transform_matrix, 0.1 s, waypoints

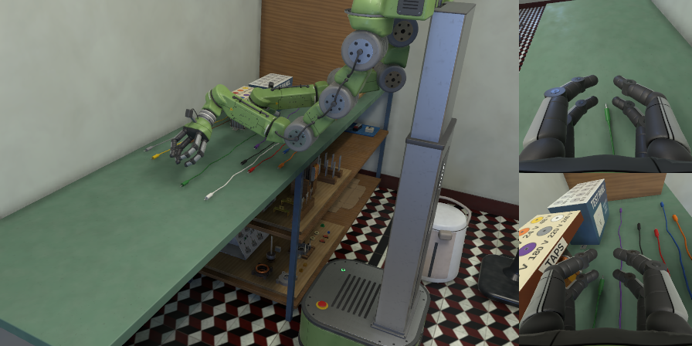R 549 -171 102, 24 -88 -41, -97 -20 -15, 22, tips 18 -19 147, 18 19 146, -18 19 146, -18 -19 146. L 568 430 102, 8 81 -58, 99 -15 -7, 21, tips 18 19 147, 18 -19 146, -18 -19 147, -18 19 147. Base. Camera -280 1553 742, 40 -80 -44, -89 -46 3
right matrix: -0.053 -0.969 0.241 0.549 -0.431 -0.195 -0.881 -0.171 0.901 -0.151 -0.407 0.102; gripper: 0.022; thumb: 0.018 -0.019 0.147; index: 0.018 0.019 0.146; middle: -0.018 0.019 0.146; ring: -0.018 -0.019 0.146
left matrix: 0.142 0.987 0.078 0.568 0.568 -0.146 0.810 0.430 0.811 -0.071 -0.581 0.102; gripper: 0.021; thumb: 0.018 0.019 0.147; index: 0.018 -0.019 0.146; middle: -0.018 -0.019 0.147; ring: -0.018 0.019 0.147
base: 0.000 0.000 0.000

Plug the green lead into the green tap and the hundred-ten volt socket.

right matrix: 0.090 -0.952 0.291 0.578 -0.282 -0.305 -0.910 -0.163 0.955 0.000 -0.296 0.072
left matrix: 0.040 0.999 0.012 0.585 0.480 -0.030 0.877 0.465 0.876 -0.029 -0.481 0.092
base: -0.001 0.000 0.000
